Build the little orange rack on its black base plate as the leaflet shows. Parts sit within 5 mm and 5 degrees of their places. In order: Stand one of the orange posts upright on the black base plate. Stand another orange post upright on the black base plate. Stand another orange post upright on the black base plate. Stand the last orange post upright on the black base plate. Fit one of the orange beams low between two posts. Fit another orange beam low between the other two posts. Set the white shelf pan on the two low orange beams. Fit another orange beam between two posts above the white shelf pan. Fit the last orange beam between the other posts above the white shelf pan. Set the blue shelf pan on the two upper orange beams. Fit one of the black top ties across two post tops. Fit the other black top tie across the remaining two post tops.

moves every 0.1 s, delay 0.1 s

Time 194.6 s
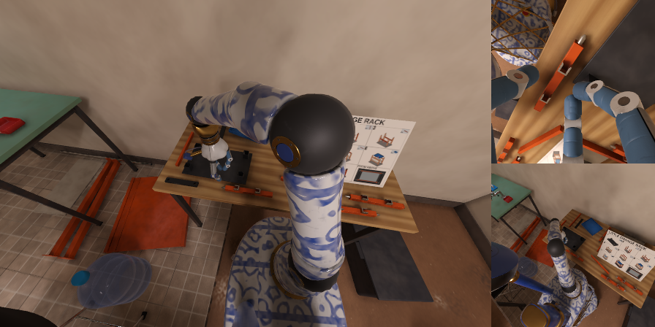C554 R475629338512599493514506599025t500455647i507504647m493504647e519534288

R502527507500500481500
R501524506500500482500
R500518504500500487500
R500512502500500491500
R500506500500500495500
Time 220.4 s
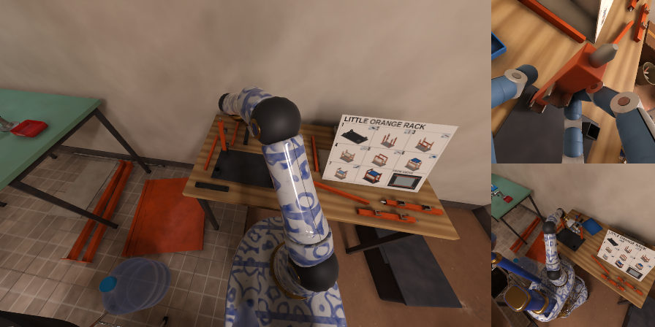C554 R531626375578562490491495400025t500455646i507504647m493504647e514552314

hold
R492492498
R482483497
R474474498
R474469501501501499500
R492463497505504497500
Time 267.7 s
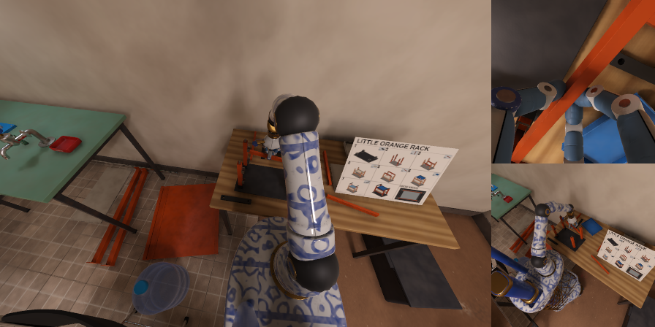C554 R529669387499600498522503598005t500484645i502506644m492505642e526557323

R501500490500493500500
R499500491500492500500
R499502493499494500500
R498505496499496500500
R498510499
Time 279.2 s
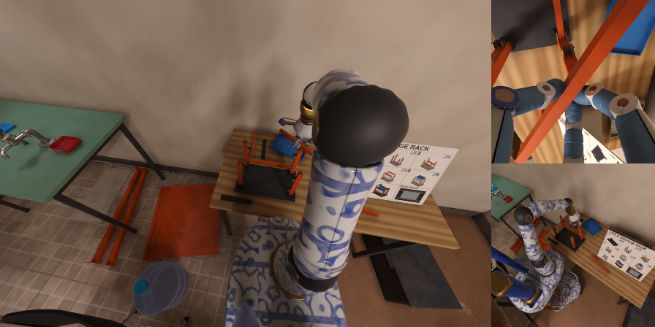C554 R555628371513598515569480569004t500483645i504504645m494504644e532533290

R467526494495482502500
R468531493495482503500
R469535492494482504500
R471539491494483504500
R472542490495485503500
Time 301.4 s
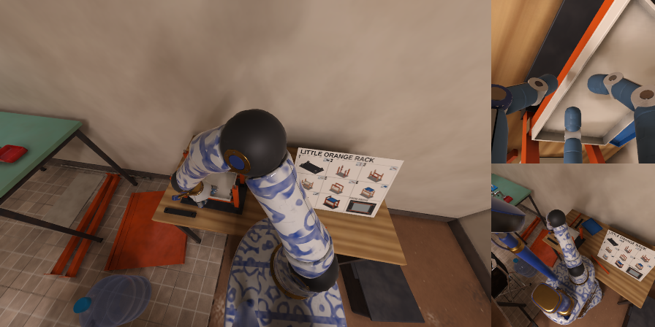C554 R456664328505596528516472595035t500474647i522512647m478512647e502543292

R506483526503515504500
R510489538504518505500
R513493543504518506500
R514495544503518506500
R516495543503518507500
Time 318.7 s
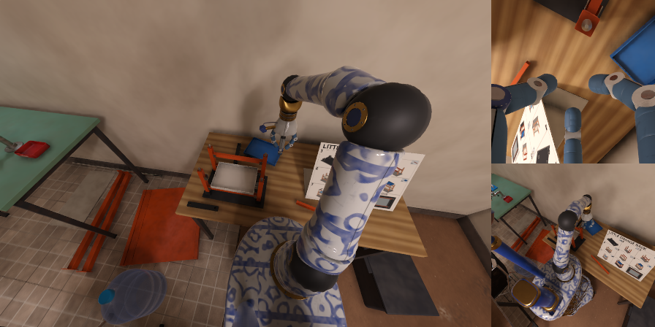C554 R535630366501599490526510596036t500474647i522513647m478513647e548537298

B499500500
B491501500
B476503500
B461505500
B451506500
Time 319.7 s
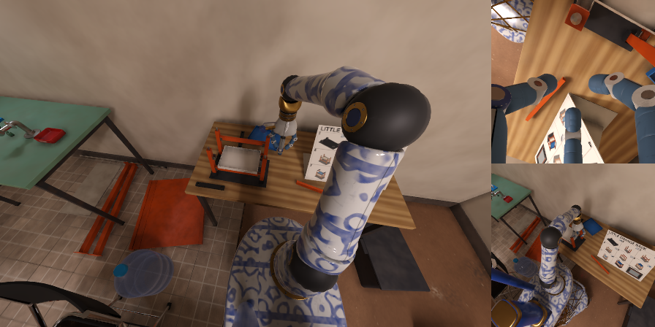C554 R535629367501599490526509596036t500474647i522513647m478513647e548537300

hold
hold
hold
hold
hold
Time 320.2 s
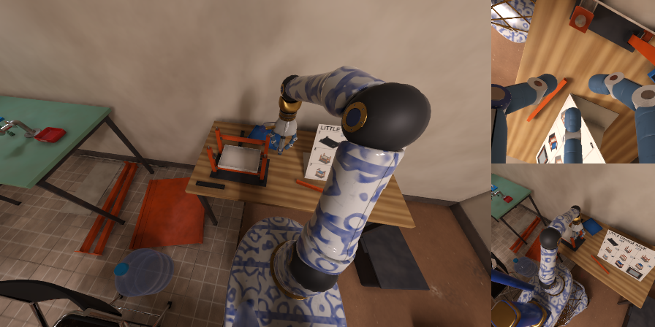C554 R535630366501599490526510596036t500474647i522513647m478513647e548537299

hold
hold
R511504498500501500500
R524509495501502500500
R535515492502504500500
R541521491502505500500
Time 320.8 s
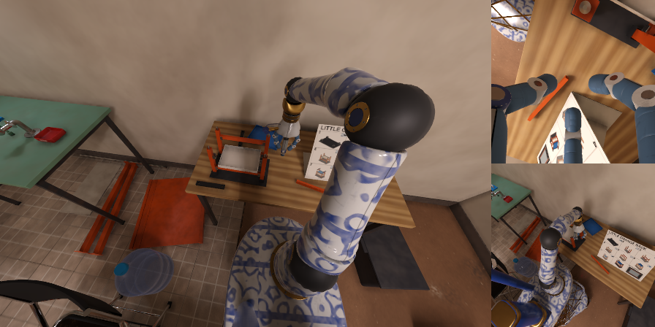C554 R540632366501600490527509596036t500474647i522513647m478513647e549537298

R543527492502505500500
R543531493503504499500
R541535493503504499500
R537538495503504500500
R532540497504504500500
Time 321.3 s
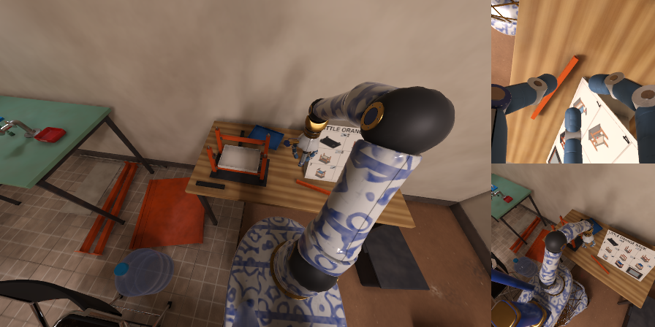C554 R562647362501600494535505594036t500474647i522513647m478513647e556538298

R525539498504503500500
R516533499503502500500
R509525500502502500500
R503513500
hold
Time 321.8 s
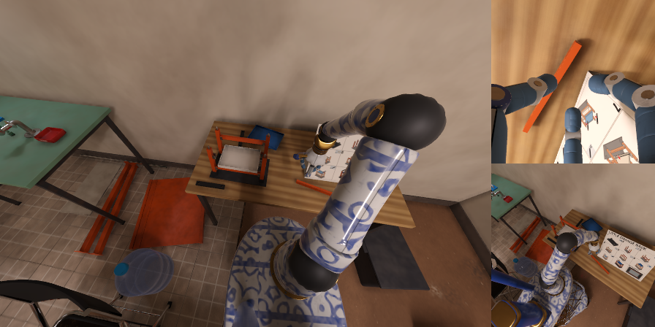C554 R574665361499600499540501592036t500474647i522513647m478513647e564545305

hold
R500500500
R501501499
R509507496
R518514492
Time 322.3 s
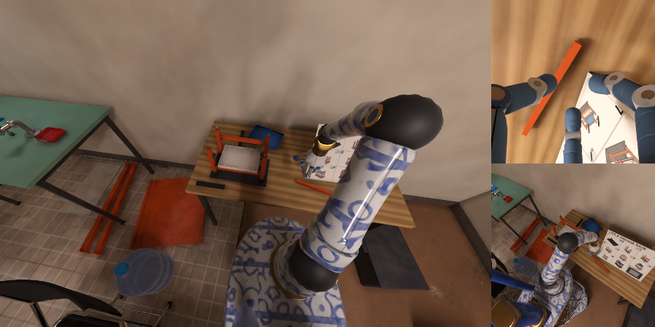C554 R574667361500600500540500591036t500474647i522513647m478513647e565545306

R525520488
R530524485
R531525485500500499500
R529524487e522514502
R521521490
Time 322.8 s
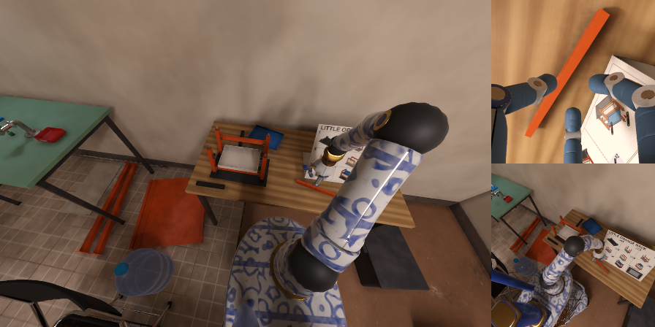C554 R587677355500600500540500591036t500474647i522513647m478513647e573550308

R514519493
R507518497
R503518499
R501517499
R500515500
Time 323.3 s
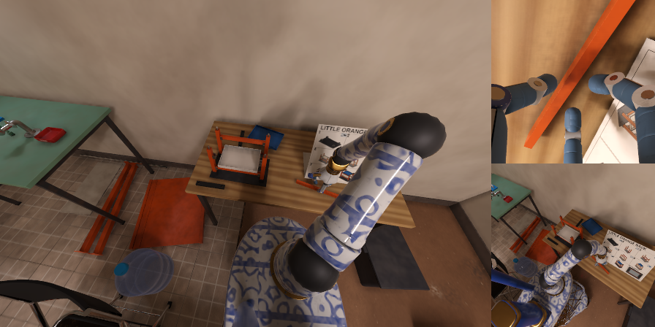C554 R594687352500600499540501592036t500474647i522513647m478513647e580557310

R500509500
R500503500
hold
hold
Rt500506500i496497500m505497500
hold
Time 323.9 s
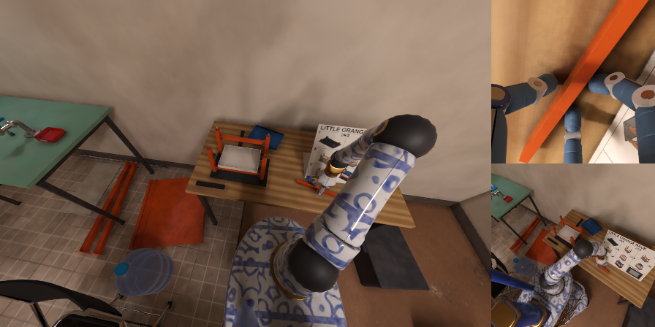C554 R594693352500600500540500592036t500474647i522513647m478513647e581560313

Ri496497500
Rt500506500i496498500m505497500
Rt500505500i496498500m505497500
Rt500505500i496498500m505497500
Rt500500499i495498500m505497500
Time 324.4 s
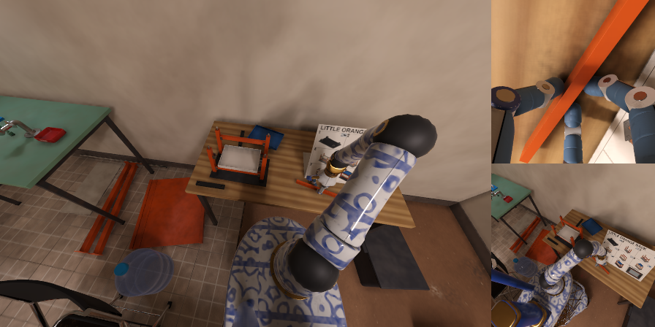C554 R594693352500600500540500591021t500482647i517510647m484509647e581560313

Ri495497500m500500499
hold
Ri495496500
Ri495496499m499500500
Rt500500501i495496499
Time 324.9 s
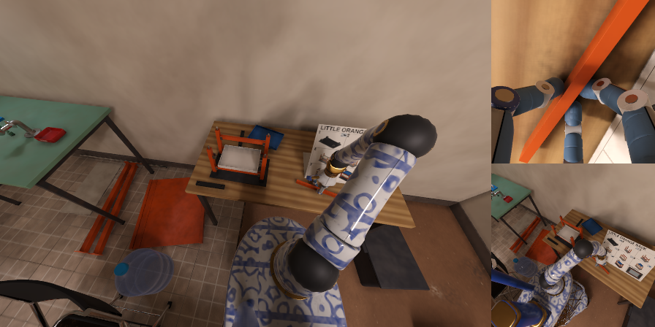C554 R594693352500600500540500591017t500481646i512508647m486508646e581560313

Ri494496499
hold
Rt500508496i492495495m507496496
Rt500520489i480487484m521488486
Rt500530482i471481471m531482475
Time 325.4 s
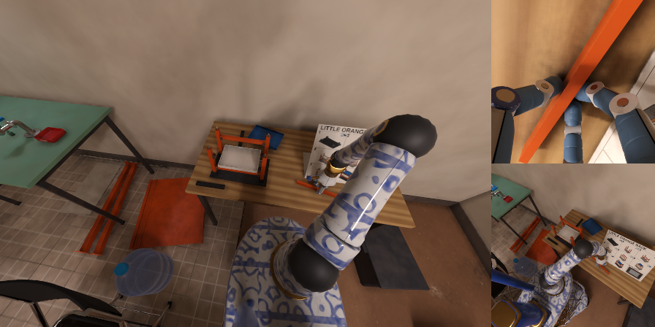C554 R595693352500600500540500591013t500480648i506505647m486508646e581560313

Rt500530481i472479471m529483475
hold
Rt500528482i471480470
hold
hold
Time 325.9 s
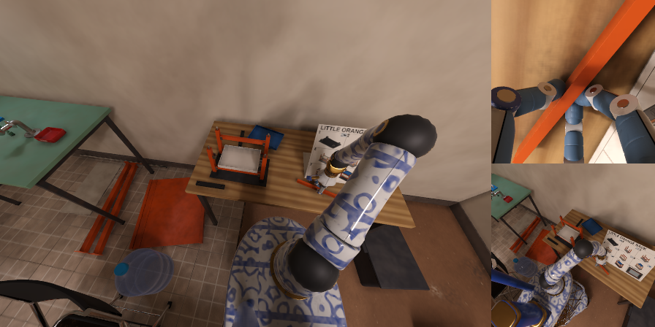C554 R594693352500600500540500591005t500484646i503505645m493505642e581560313

R500487500
R499474499
R494466498
R486462496499499500500
R475462494496498500500
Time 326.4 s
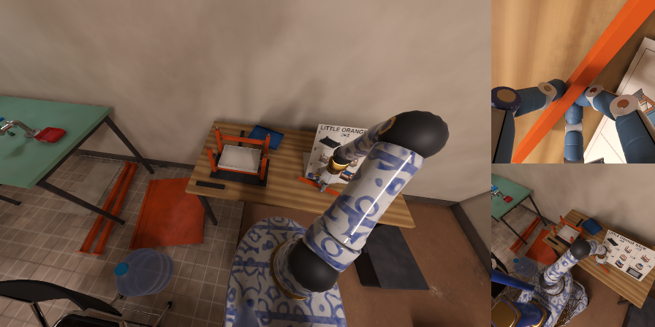C554 R593684352500600500540500591005t500484646i502506645m493505643e578554308

R464463491492497500500
R458466489490496500500
R455470487490496500500
R453473487491496500500
R451475487491496500500
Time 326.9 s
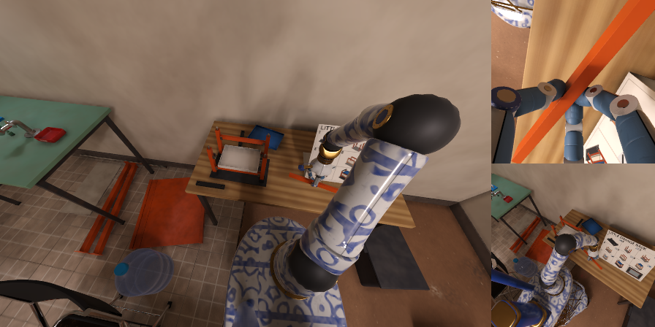C554 R575665346502599488535511593005t500484645i502506645m493505643e563542301

R449478488492495501500
R449481489494495501500
R448483490495495501500
R446484492497496501500
R445486495498496502500
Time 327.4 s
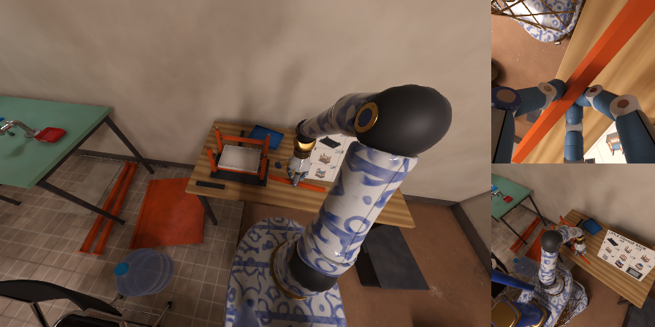C554 R549653339504597477527522594005t500484645i502506645m493505643e550536295

R445488497499495502500e488498498
R445490501501495502500
R445491505503495503500
R445492510505495503500
R447494515507495502500
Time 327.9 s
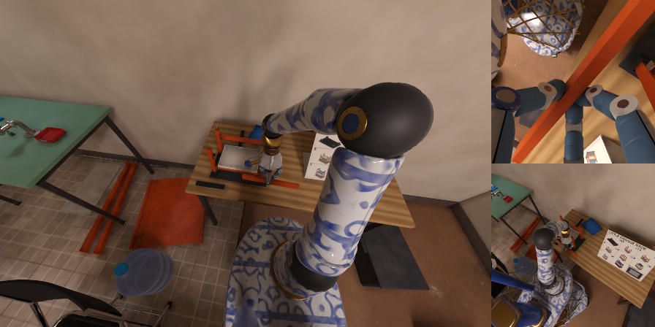C554 R520647338504597478518521596005t500484645i502506645m493505643e542534294

R449495521508495502500
R451496526509495503500
R457497530511495503500
R463498531511496502500
R472500528508497501500
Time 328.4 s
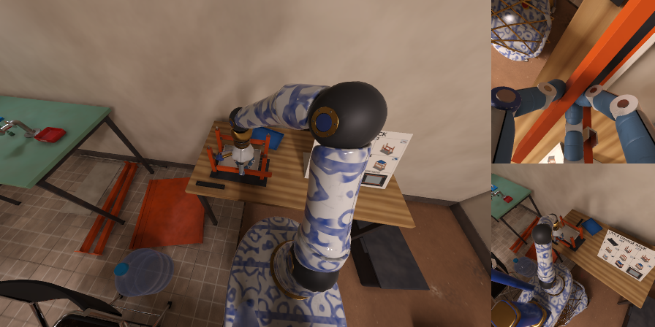C554 R493645350502600493508507599005t500484645i502506645m493505643e534537300

R481502522
R491502513501500501500
hold
hold
hold
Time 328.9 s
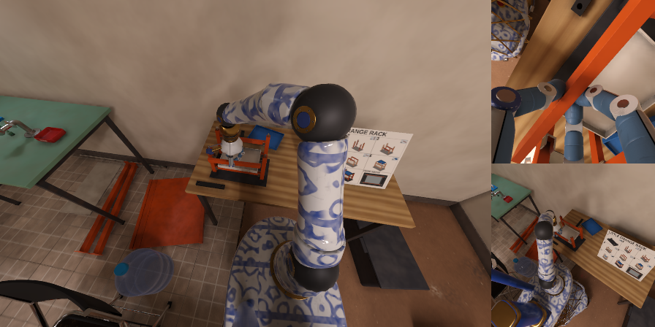C554 R484645359501600499506501600005t500484645i502506645m493505643e530541306

R502499507500497501500
R503499514500494501500
R504499516500494500500
R504499513
R506499510
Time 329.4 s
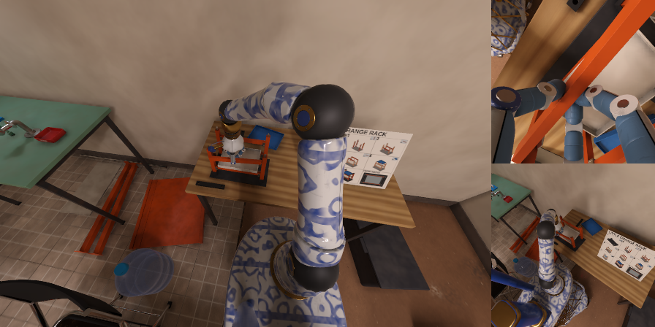C554 R485645363500600499499501600005t500484645i502506645m493505643e531543309

R507500509501503501500
R505500509501506501500
R503500508500507500500
R501503506500506500500
R500506504500504500500
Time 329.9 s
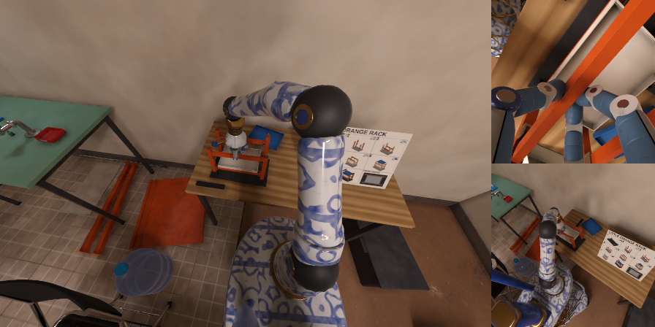C554 R488645369499600500506500600005t500484645i502506645m493505643e532545311

R500509502
R499512501
R499514500
R499513500
R500507500
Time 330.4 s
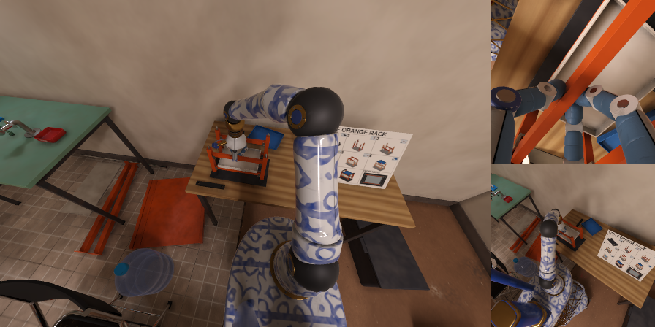C554 R487650370499600500509500600005t500484645i502506645m493505643e530547314

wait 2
Rt500521488i477483479m521487484
R501502500t500508496i491494494m508495495
Rt500499500i501500500m500500501
Rt500499500i501501500m499501500
Rt500499500i501501500m499501500
Rt500498499i501500499m498501499
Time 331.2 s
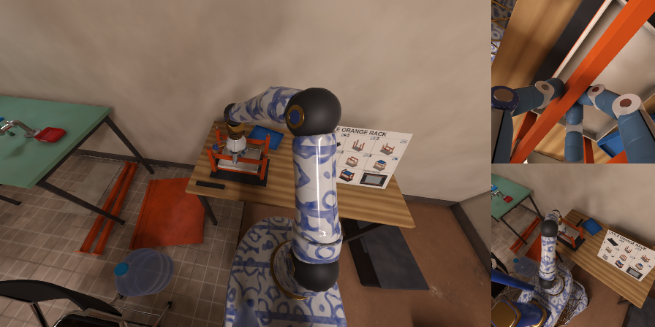C554 R487653370499600500509500600010t500482646i505508646m491507644e530548315

Rt500494500i506502500m495502501
Rt500489500i518507500m491504502
Rt500491501i519507501m490505503
Rt500497501i513504501m492504502
Rt500502501i505501501m494503502
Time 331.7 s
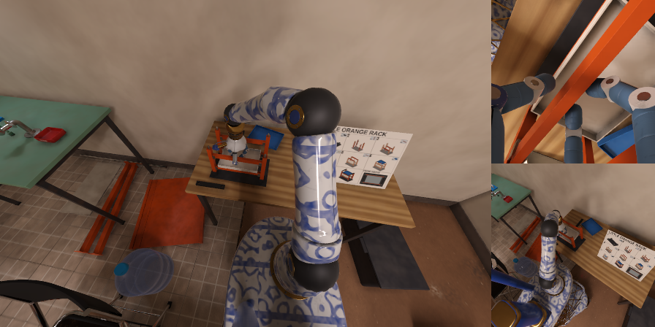C554 R487653370499600500509500600033t500471646i520513646m482511645e530548315

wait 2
Rm499500500
hold
R500498500
R500490500
R500480500500501500500
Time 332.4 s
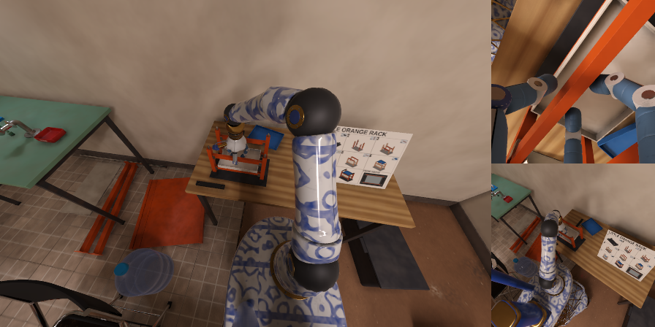C554 R487653370499600500509500600036t500474647i522513646m478513647e530548315

R500471500e505491490
R500468500502502500500e505490487
R498473503505505500500
R496482506507508500500
R494492508507507500500
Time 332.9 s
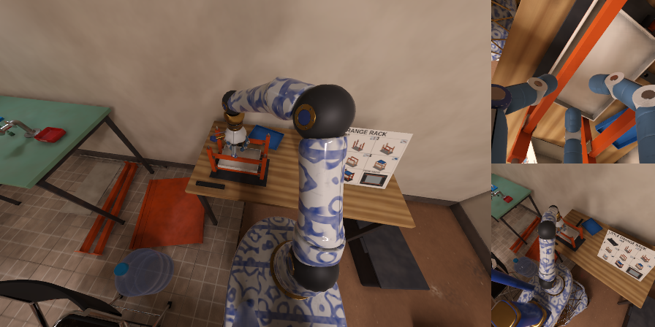C554 R487639371499600504513496599036t500474647i522513646m478513647e532543309

R494499508505505500500
R496501505503503500500
hold
hold
hold
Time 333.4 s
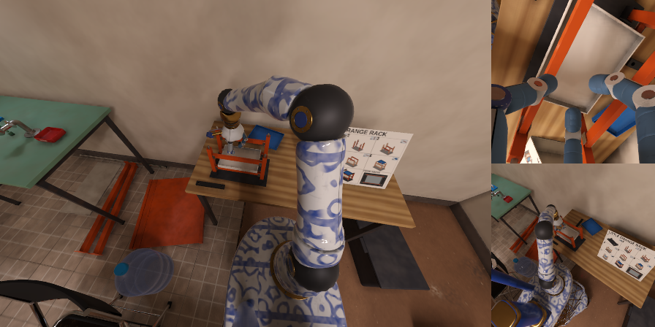C554 R485637374500599511522489597036t500474647i522513646m478513647e530542307

B502499500
B508494500
B516488500
B525482500
B532478500
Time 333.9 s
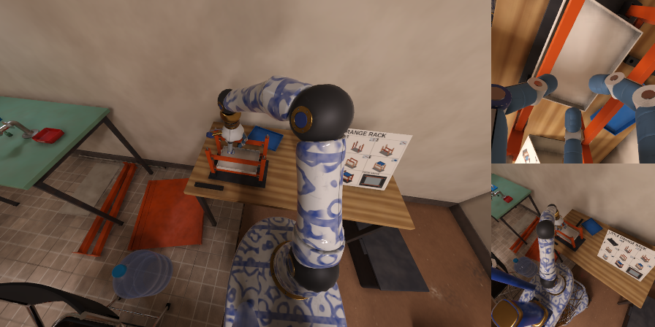C554 R485637374500599512522489597036t500474647i522513646m478513647e530542307

B537474500
B540471500
B541470500
B541471500
B539472500
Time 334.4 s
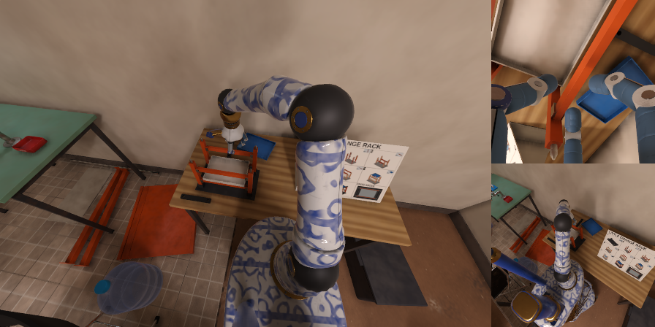C554 R485637374500599512522489597036t500474647i522513646m478513647e529542307

B535475500
B529480500
B521485500
B513491500
hold
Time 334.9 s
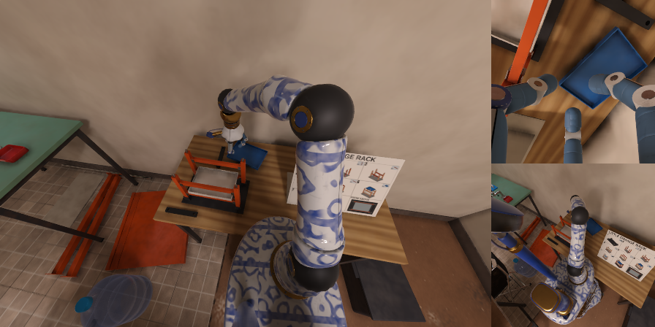C554 R485637374500599511522489597036t500474647i522513646m478513647e530542307

hold
hold
hold
hold
hold
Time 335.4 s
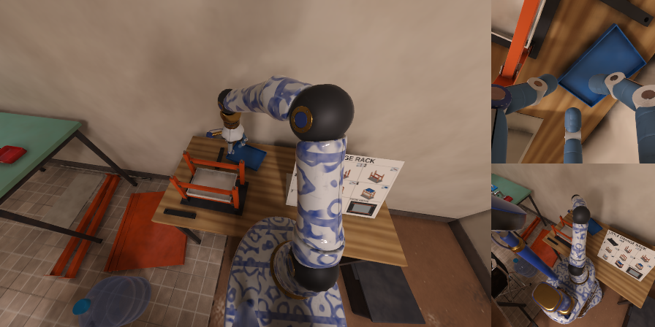C554 R485637374500599512522489597036t500474647i522513646m478513647e530542307

R495506507503503500500
R488513515506506501500
R480520523510508501500
R476525526514510501500
R476527524516510502500
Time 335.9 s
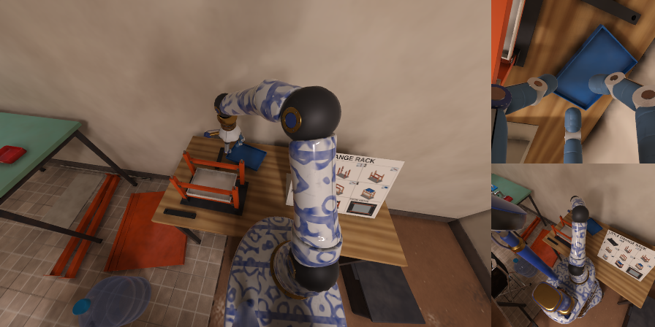C554 R480642380500598519529481594036t500474647i522513646m478513647e525545310

R479526520515509503500
R487524512512507503500
R494522504509505502500
R498514500
hold
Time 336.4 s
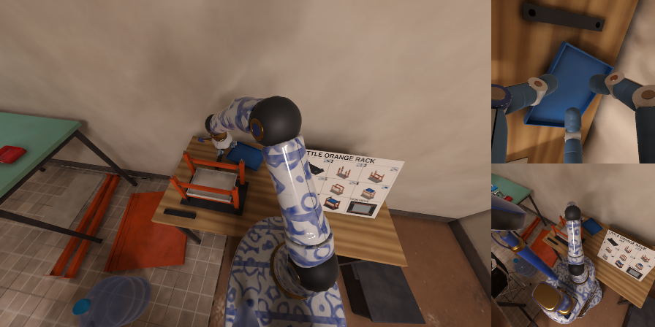C554 R471656389501591541544463582036t500474647i522513646m478513647e512551312

hold
hold
R506507501496500500500t500503500i498499500m502499500
R514515502492500500500t500503499i497498499m503498499
R521523503488500500500t500508497i491494496m510494496
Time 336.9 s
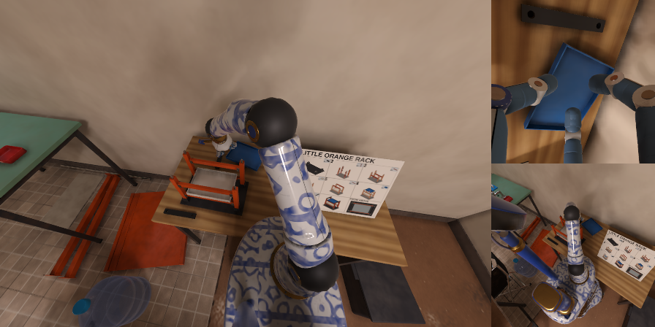C554 R472658389501592540544464582035t500475647i522513646m478513647e512551313

R524527503486500501500t500502500i499499500m502499500
R526530503484500501500t500505498i495497498m505497498
R526530503483500501500t500497501i504502502m496502502
R523528503485500501500t500497501
R519524502488500501500
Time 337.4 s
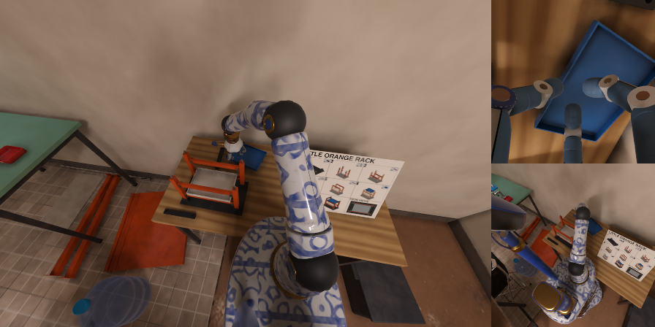C554 R484673390501599515544487589022t500481645i517510645m484509645e522563327

R514521502492500500500
R509519501495500500500
R505517501
R502516500499500500500
R500517500e502512506
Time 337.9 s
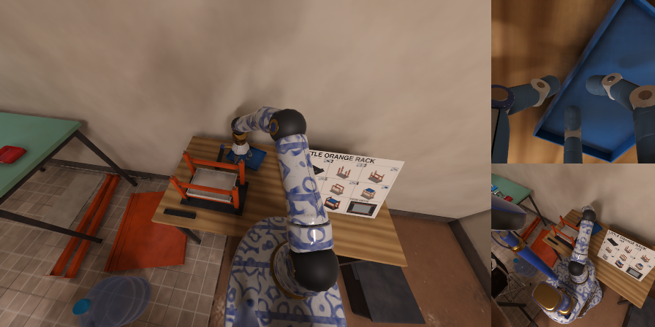C554 R491684390500600501544499590030t500477647i520511646m480511646e526573334

R500515500
R501509500
hold
hold
Rt500503500i498499500m502499500
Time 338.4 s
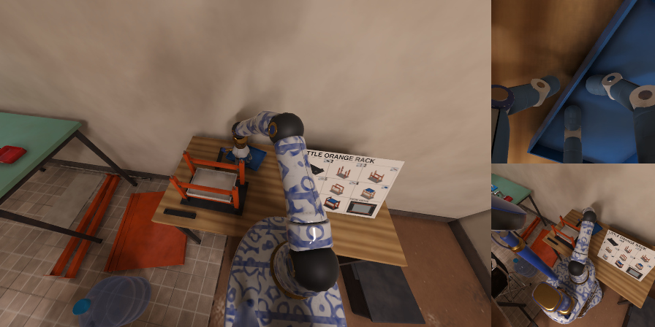C554 R491690391500600500544500590030t500477647i520511646m480511646e527578337

Rt500505500i496498500m504498500
hold
Rt500505500i496498500m504498500
Rt500505500i496498500m504498500
Rt500505500
Rt500505500i496498500m504498500
